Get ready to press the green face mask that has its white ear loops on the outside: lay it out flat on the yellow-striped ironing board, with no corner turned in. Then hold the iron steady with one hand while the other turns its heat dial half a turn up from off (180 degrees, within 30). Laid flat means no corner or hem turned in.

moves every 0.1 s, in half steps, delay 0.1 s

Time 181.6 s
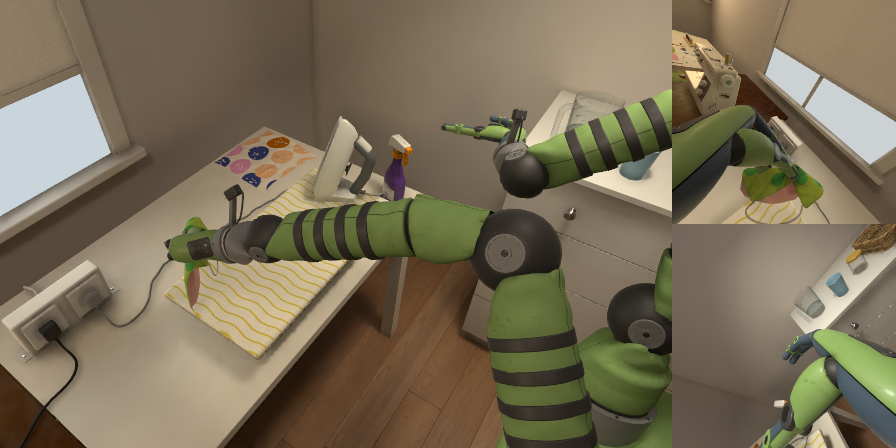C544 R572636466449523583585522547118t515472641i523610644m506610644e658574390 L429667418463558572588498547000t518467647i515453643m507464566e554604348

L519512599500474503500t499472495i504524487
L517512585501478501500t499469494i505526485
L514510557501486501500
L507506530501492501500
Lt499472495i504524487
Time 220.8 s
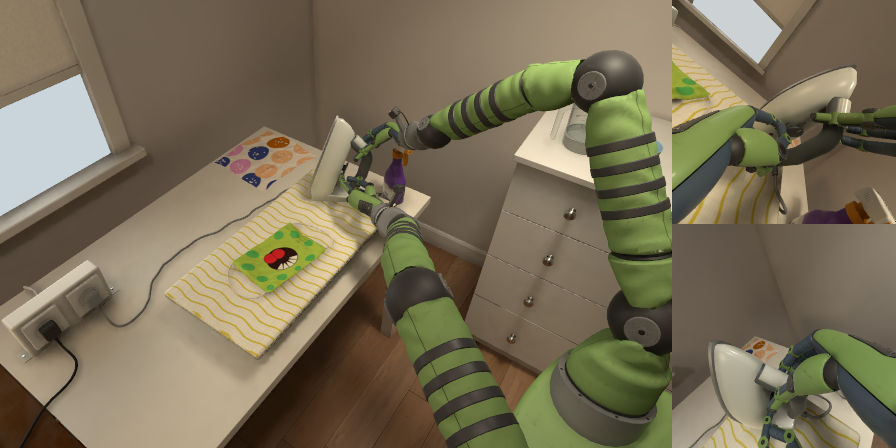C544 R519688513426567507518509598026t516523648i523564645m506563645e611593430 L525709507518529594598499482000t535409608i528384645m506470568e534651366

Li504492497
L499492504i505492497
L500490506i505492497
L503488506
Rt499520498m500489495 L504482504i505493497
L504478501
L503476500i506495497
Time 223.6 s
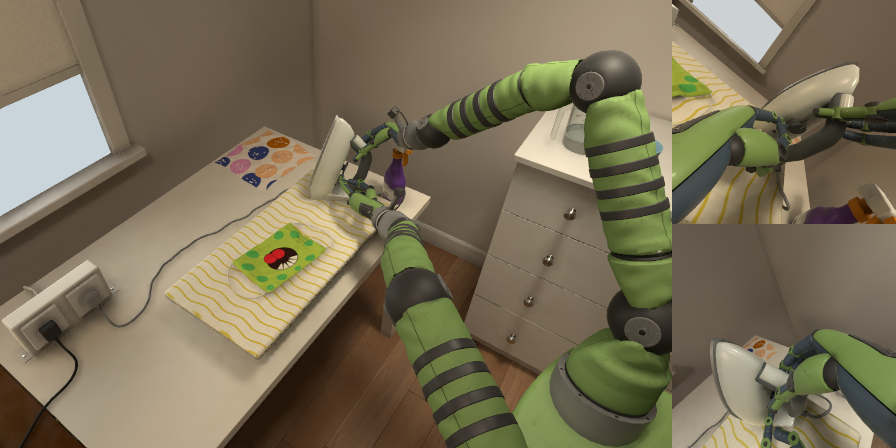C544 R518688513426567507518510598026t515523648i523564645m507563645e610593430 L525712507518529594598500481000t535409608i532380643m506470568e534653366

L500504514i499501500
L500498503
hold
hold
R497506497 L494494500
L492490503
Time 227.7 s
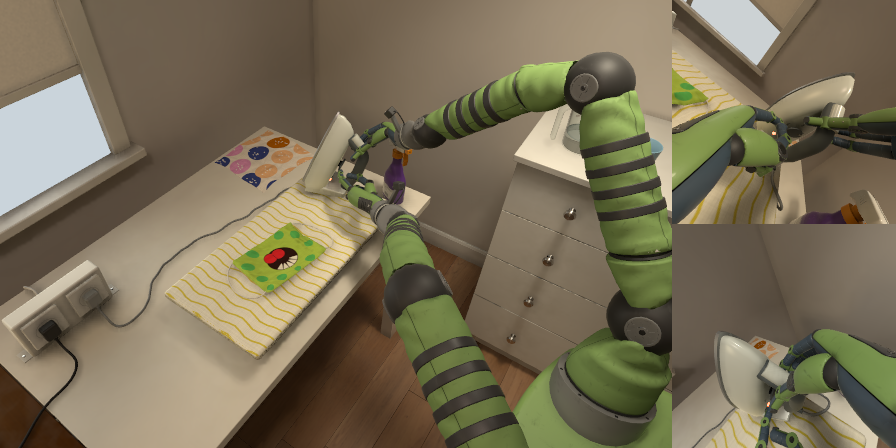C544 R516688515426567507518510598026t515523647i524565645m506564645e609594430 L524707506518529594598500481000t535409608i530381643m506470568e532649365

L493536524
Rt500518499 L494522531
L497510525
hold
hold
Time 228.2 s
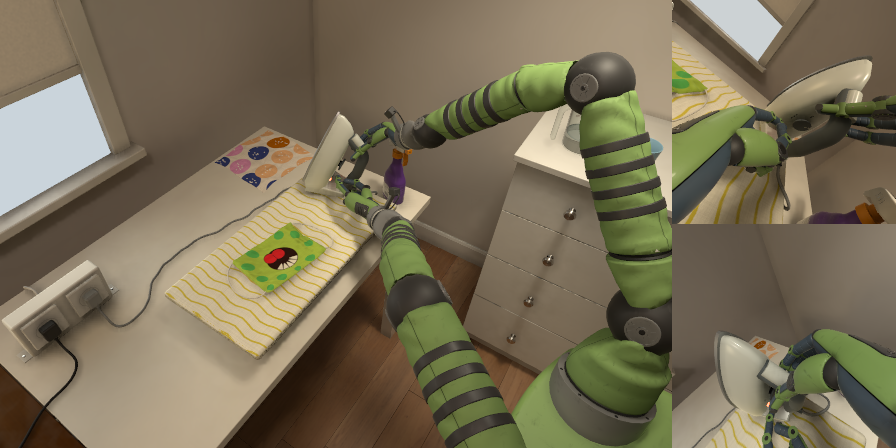C544 R516688515426567507518510598026t515524647i524565645m506564645e609594430 L523714510518529594598500481000t535409608i530381643m506470568e535658367

hold
hold
R501500493 L500498483507504504500
R500494492 L500500469511510509500
R500490492 L500500458517514511500
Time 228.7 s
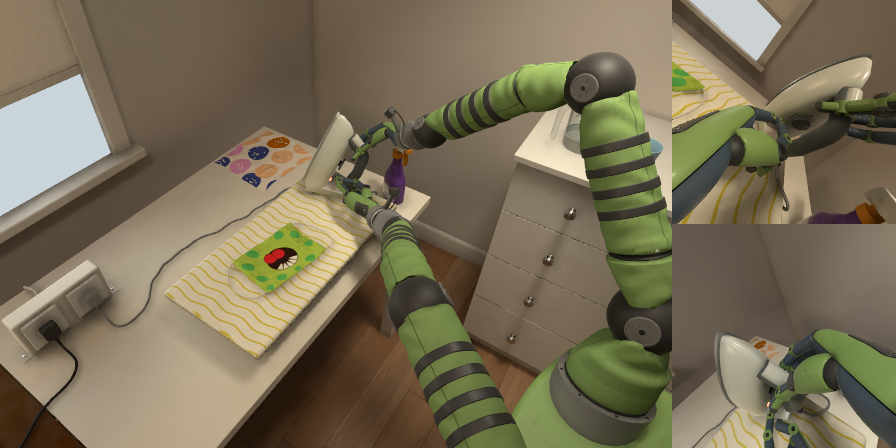C544 R516688515426567507518510598026t515523647i524565645m506564645e608594430 L522714510519528594598502480000t535409608i530381643m506470568e534658367

R500488492 L504500453520516511500
R501486496 L507492456520516511500
R503486497 L510486462517514511500
R503486497 L511472472513510507500
L513464485
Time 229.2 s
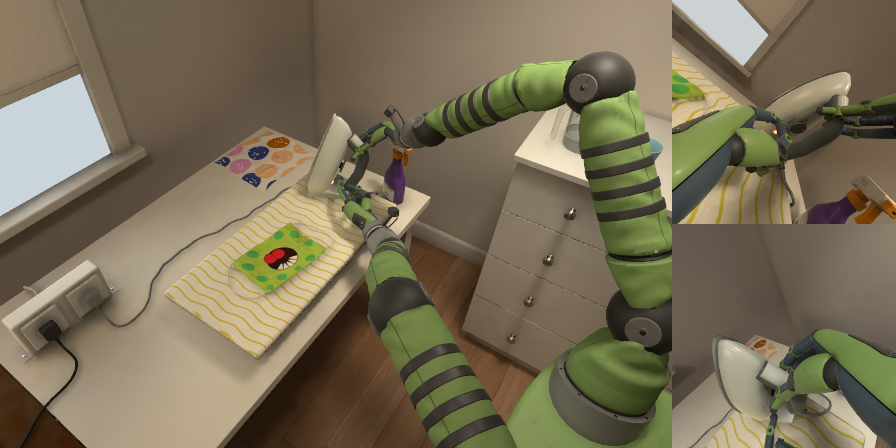C544 R516688514427568506518510598026t515524647i523565645m506564645e608593429 L524713503526519595595512472000t535409608i530381643m506470568e527656364

R501490496 L514460497e507476499
R500494497 L513460507
R500498497 L510466513
R500502497 L508472514
hold
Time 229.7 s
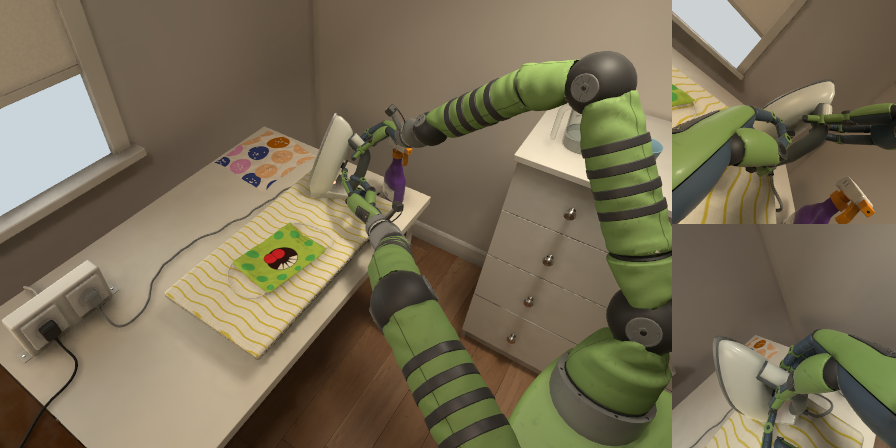C544 R517687514426568506518511598025t515524647i523565645m506563645e608593429 L526706503527517595595513470000t535409608i530381643m506470568e528651363

hold
hold
L501496499
hold
hold
R497498494 L494500508
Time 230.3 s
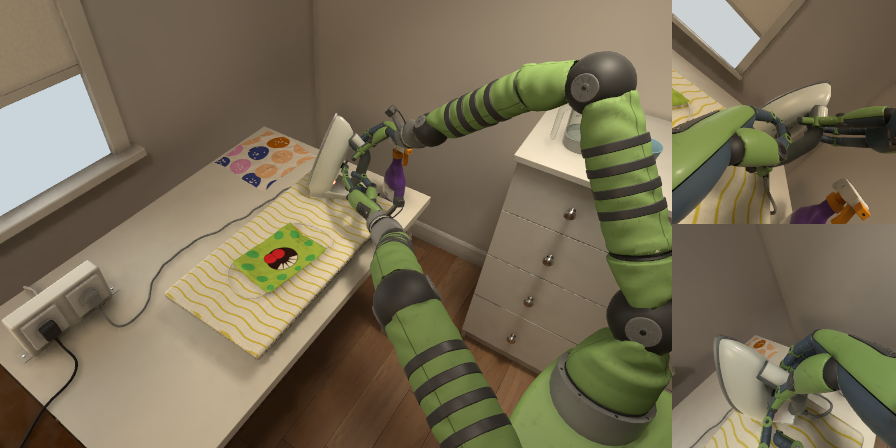C544 R517688514426567506518511598025t515524647i523565645m506563645e608593429 L527704504527517595595513470000t535409608i530381643m506470568e529651364

R497500494 L490502518500502500500
R497502494 L487504521
R499504496 L489502520
L493506516
L497508514
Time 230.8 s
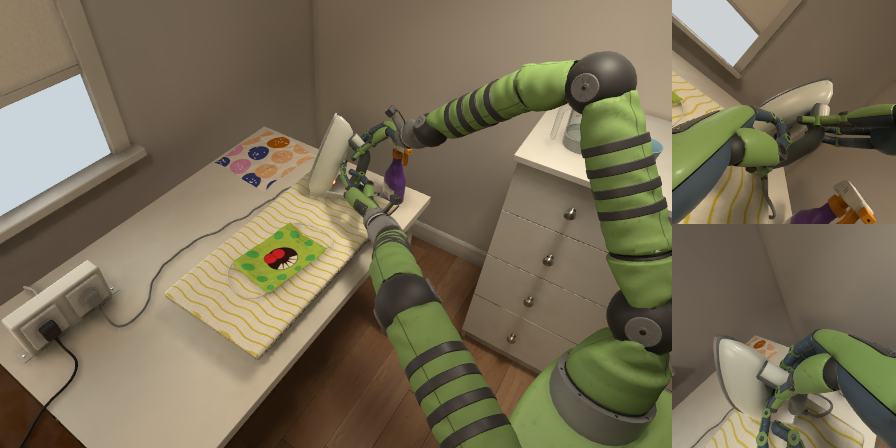C544 R517688514426567507518510598025t515524647i523565645m506563645e608593430 L525705508528517594594513469000t535409608i530381643m506470568e530654365

L500506511
L503504511i499501501
R501502493 L506500511
L506498511
L507500513i497501501
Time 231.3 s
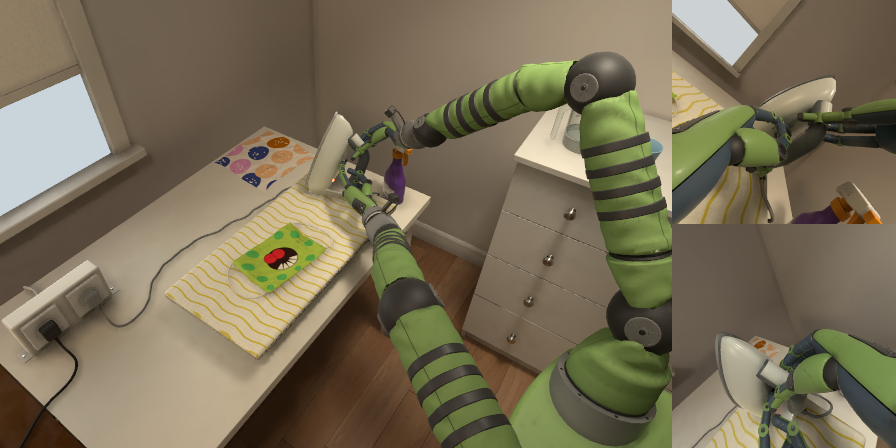C544 R517688515426567507518510598025t516524648i523565645m506564645e608594430 L524706511528517595594514470000t535409608i532381643m506470568e532659366

Rt497517499 L508500511
L507502510i497501501
L507502510i496501500
hold
hold
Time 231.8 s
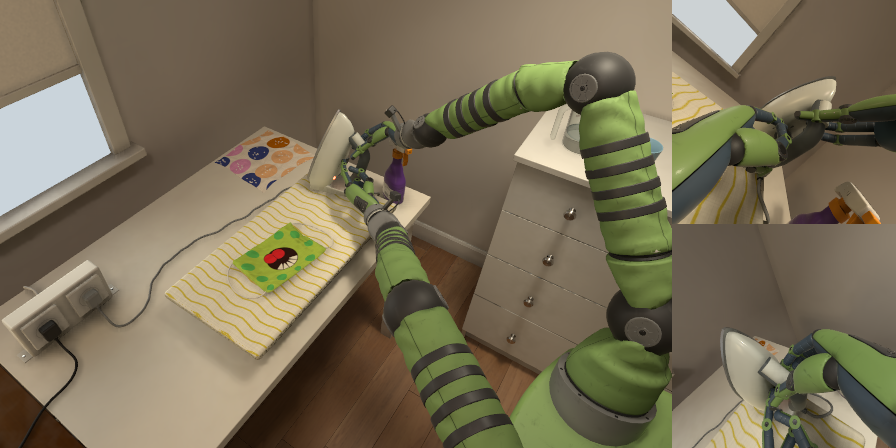C544 R517688515426567507519510598023t517526648i523566645m506563645e608594430 L525706513526517595595514471000t535409608i531381644m506470568e534661367

Rt496516498i498479493 L503502503
Li496501501
hold
Li495501501
hold
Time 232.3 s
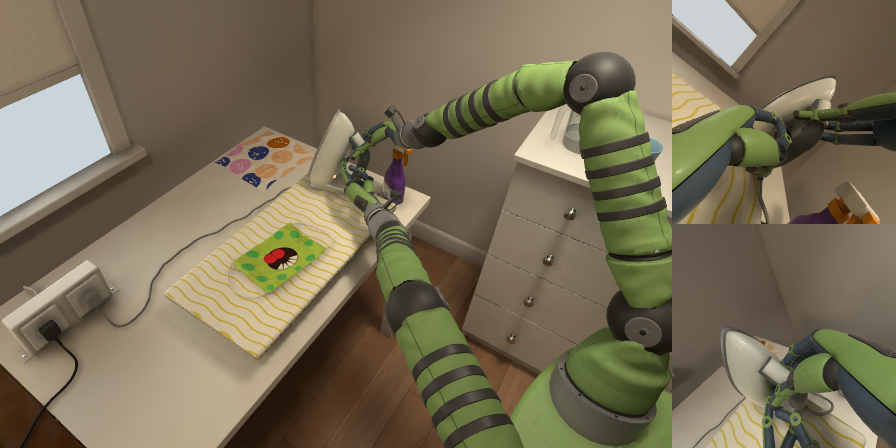C544 R517688515426567507518510598023t516527647i524566645m506563645e608594430 L525706513526516595595515471000t535409608i531381644m506470568e535662367

Rt496515499
hold
hold
hold
hold
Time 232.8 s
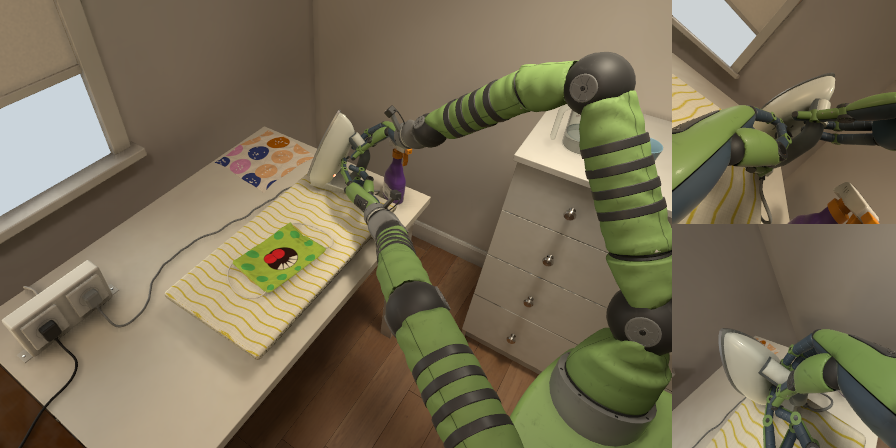C544 R516688515426567507518510598022t515527648i524566645m506563645e608594430 L525706513527516595595515471000t535409608i530381644m506470568e535662367

R501502493
hold
L504504499497502497500i495502501
hold
hold
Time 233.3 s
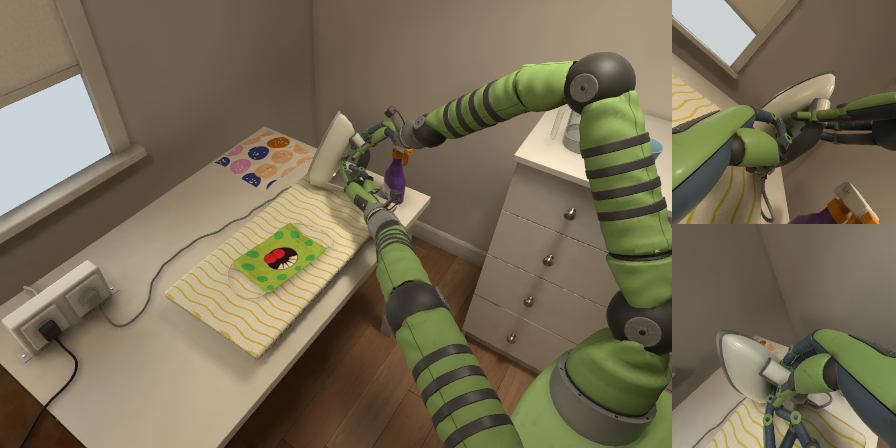C544 R516688515426567507518510598022t514527648i524565645m506563645e608594430 L525706514527517595594515471000t535409608i530380643m506470568e535662367

Li495503501
Rt500515499i497481494
Li495504501
Li496505501
Rt502515499 L503504497
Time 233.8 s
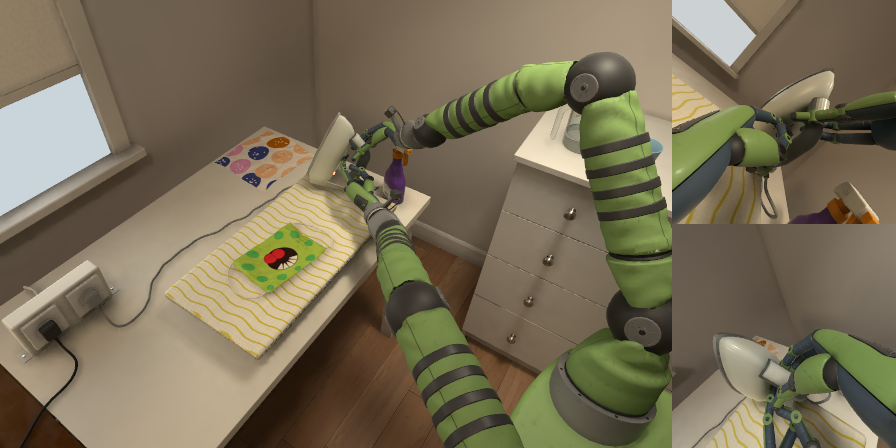C544 R516688514426567507518510598022t512527648i524564645m506563645e609594430 L525706514527517595594515471000t535409608i529379643m506470568e535662367

L503504497
Li497506502
Li497506503
Rt504516499 Li497506503
hold
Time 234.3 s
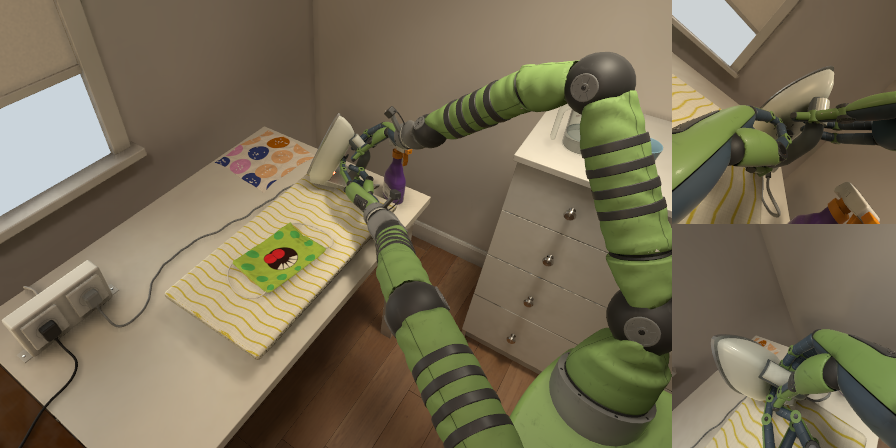C544 R516688514426567507518510598022t512527648i524564645m506563645e609594430 L525706514527517595594515471000t535409608i529380643m506470568e535662367

Li497506502
hold
Li498506502
hold
hold
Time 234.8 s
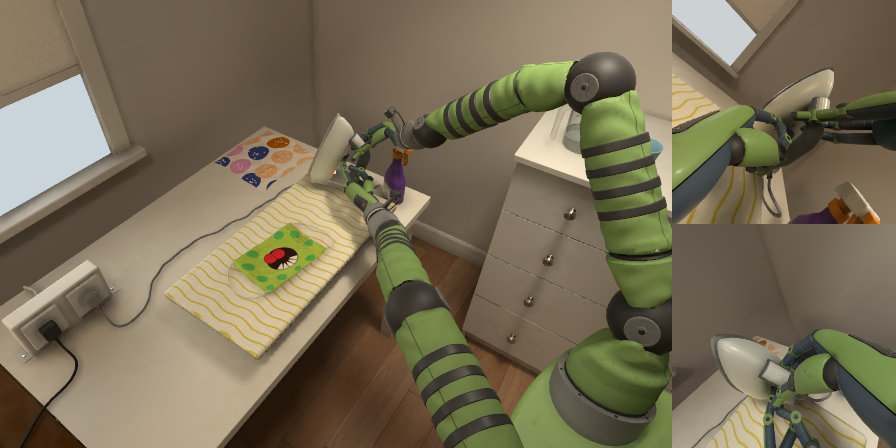C544 R516688514426567507518510598021t514527648i524564645m506563645e609594431 L525706514527517595595515471000t535409608i529382644m506470568e535662367

hold
Li499502501
Li499501500
Rt504515499
Li499500500
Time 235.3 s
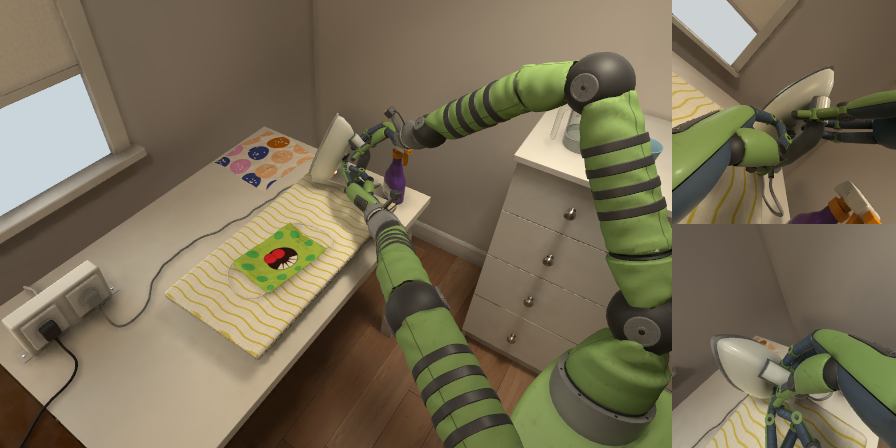C544 R516688514426567507518510598021t514528648i524564645m506563645e609594430 L525706514527517595595514471000t535409608i529384645m506470568e535662367

hold
Li500499500
hold
Li500499500
Li500498500
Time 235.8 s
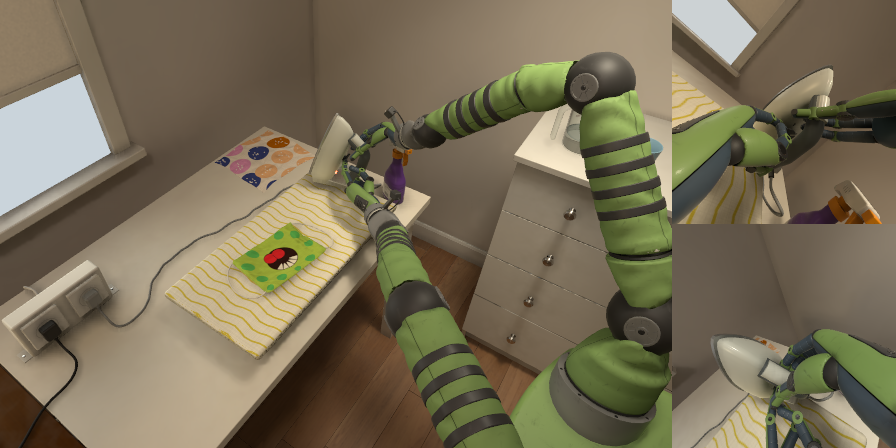C544 R516688514426567507517510598021t515528648i524564645m506563645e609594431 L526706514527517595595514470000t535409608i529383644m506470568e535662367

L500496494i500498499
L503492480
L507486465497500497500i500498499
L517486449490496493500
L523486441483492489500
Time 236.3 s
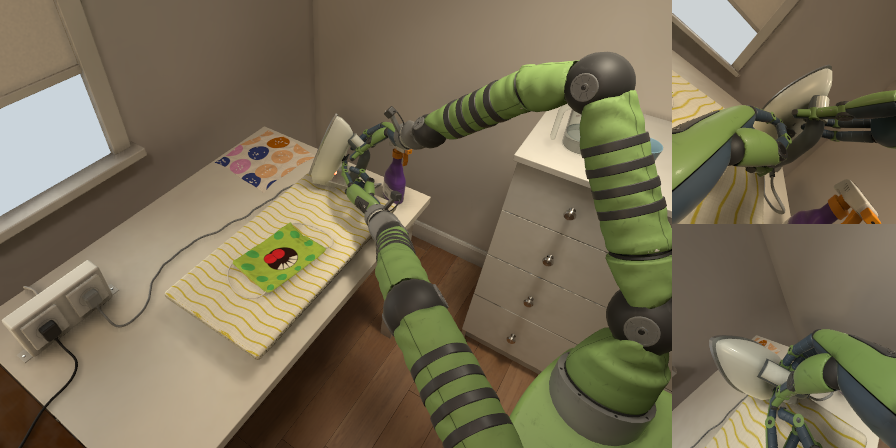C544 R516688514426567506517510598020t515528648i524564645m506562645e609594430 L526706512527518595595513470000t535409608i529381644m506470568e533659367

L529494438477488486500
L526502438477488486500
L514522449482490490500
L500540463487494493500
L492550477
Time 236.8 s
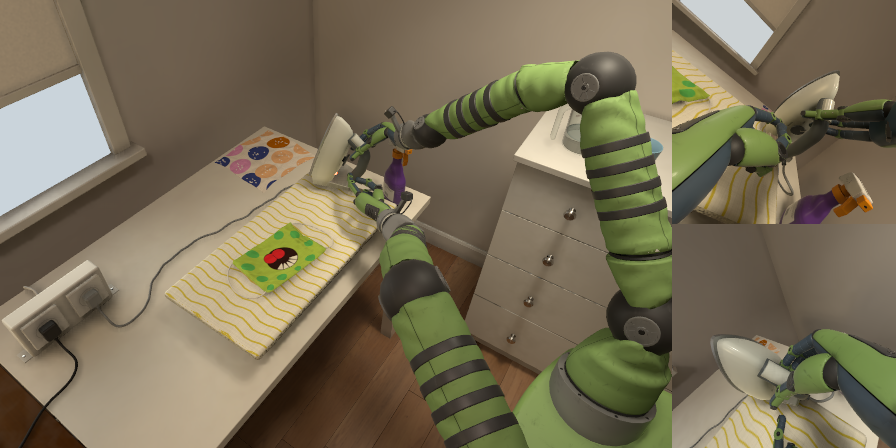C544 R516688514426567506517510598020t516528648i524564645m506562645e609594430 L530706500523527594597502476000t535409608i529381644m506470568e531643363

L487546487
L492532491
hold
hold
Rm499492496
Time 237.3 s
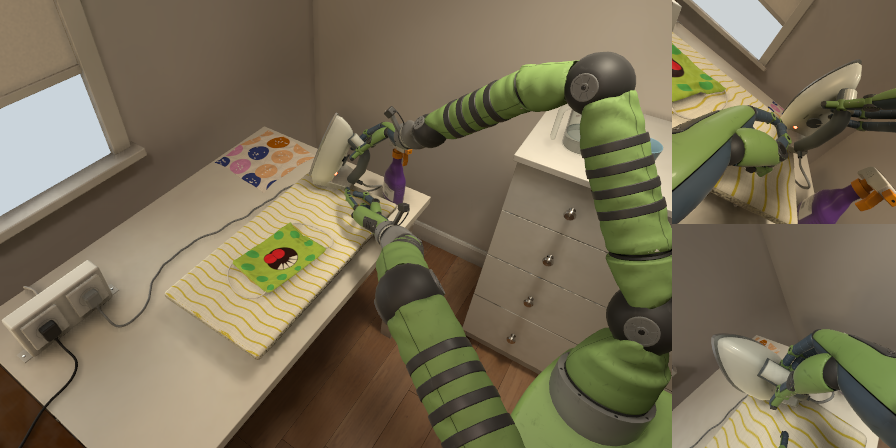C544 R516688514426567506517510598020t516528648i524564645m506562645e609594430 L529715498522530593597499477000t535409608i529381644m506470568e529646363

hold
hold
hold
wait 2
Rt501516498m500492497
hold
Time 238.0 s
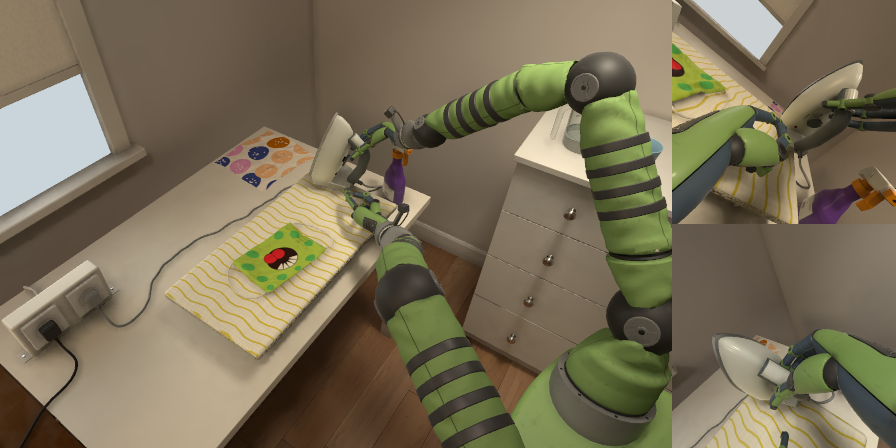C544 R516688514426567506517510598020t516528648i524564645m506562644e609594430 L529715498522530593597499477000t535409608i529381644m506470568e529646363

hold
hold
hold
hold
R506502494
R510504493501500501500
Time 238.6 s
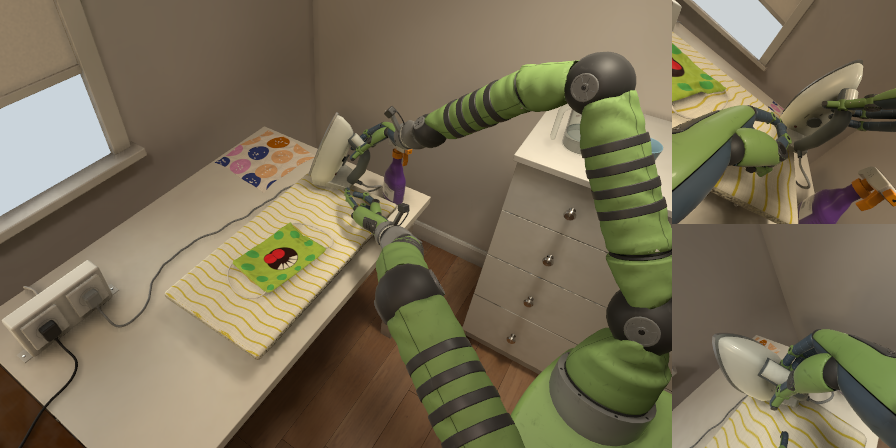C544 R516688514426567506517510598021t515527648i524564645m506562645e609594430 L529715498522529593597499477000t535409608i529381644m506470568e529646363

R514504492504500504500
R518506493504496507500 L503496497
R518506493504492507500
R516504496503486506500
R513502499501480504500
